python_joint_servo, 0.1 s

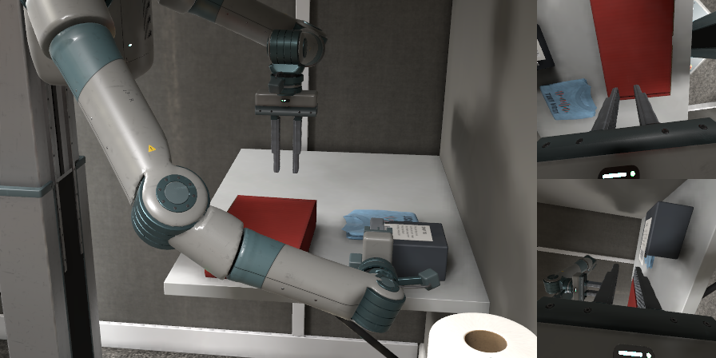R joints 34 31 -46 51 143 -81 -22, 611 -157 117, 1 100 0, 0 0 -100, 31. L joints 61 29 -83 128 65 -99 5, 416 79 162, 0 0 -100, -100 1 0, 30. Torso joints 831. Base. Camera 576 -1344 634, -13 93 -33, 99 14 0
right.servo_j([0.596, 0.543, -0.799, 0.895, 2.498, -1.405, -0.392])
right.gripper.move(0.031)
left.servo_j([1.069, 0.499, -1.451, 2.230, 1.139, -1.729, 0.091])
left.gripper.move(0.030)
torso.move(0.831)
base.move(0.000, 0.000, 0.000)

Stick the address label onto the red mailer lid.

right.servo_j([0.597, 0.544, -0.799, 0.897, 2.498, -1.404, -0.390])
left.servo_j([1.070, 0.500, -1.450, 2.231, 1.140, -1.729, 0.092])
torso.move(0.807)
